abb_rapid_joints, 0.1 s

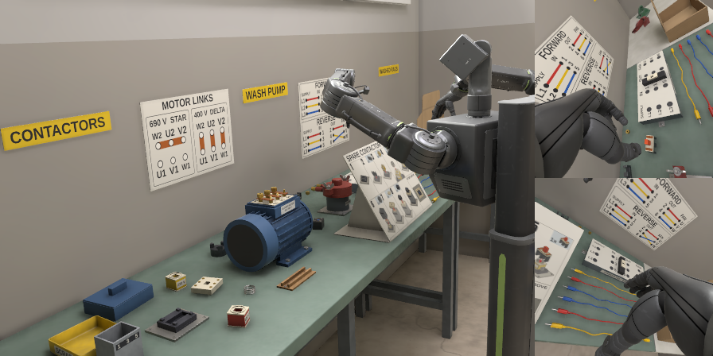R joints 170 74 -134 134 -83 81 -124, 382 -266 302, 0 0 -100, 100 0 0, 81, tips 13 -10 103, 18 89 104, 3 90 105, -11 90 102, -24 88 86. L joints 119 17 -103 69 110 -60 13, 611 -1 309, 0 0 -100, -77 63 0, 18, tips 13 -18 105, 13 -61 105, 6 -36 62, -9 -34 55, -18 -32 50. Torso joints 640. Base. Camera -887 1335 599, 82 -52 -23, -55 -83 -7
T_ROB_R: MoveAbsJ [170.1,73.8,-133.9,134.4,-83.5,81.0,-124.4], vmax, fine, tool0;
T_ROB_R: g_MoveTo 80.6;
T_ROB_R: Set_thumb [12.6,-10.4,103.3];
T_ROB_R: Set_index [17.7,89.0,104.3];
T_ROB_R: Set_middle [3.3,89.6,105.3];
T_ROB_R: Set_ring [-10.5,89.9,102.2];
T_ROB_R: Set_little [-23.7,87.9,85.8];
T_ROB_L: MoveAbsJ [119.3,17.5,-103.5,69.4,109.7,-59.7,12.5], vmax, fine, tool0;
T_ROB_L: g_MoveTo 18.0;
T_ROB_L: Set_thumb [13.0,-18.1,104.9];
T_ROB_L: Set_index [13.0,-61.1,105.4];
T_ROB_L: Set_middle [5.5,-36.3,62.3];
T_ROB_L: Set_ring [-8.7,-33.5,55.4];
T_ROB_L: Set_little [-17.9,-32.5,50.1];
Set_torso [640.5];
Set_base [0.0,0.0,0.0];

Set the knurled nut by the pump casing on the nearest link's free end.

T_ROB_R: MoveAbsJ [170.1,73.7,-133.8,134.4,-83.4,81.0,-124.2], vmax, fine, tool0;
T_ROB_L: MoveAbsJ [116.3,25.0,-105.3,74.8,106.5,-56.3,11.7], vmax, fine, tool0;
T_ROB_L: g_MoveTo 19.3;
T_ROB_L: Set_thumb [13.1,-17.1,104.9];
T_ROB_L: Set_index [13.0,-61.5,105.4];
T_ROB_L: Set_middle [5.5,-36.1,61.8];
T_ROB_L: Set_ring [-8.8,-33.6,55.4];
T_ROB_L: Set_little [-17.7,-32.4,50.2];
Set_base [0.1,-0.2,0.0];
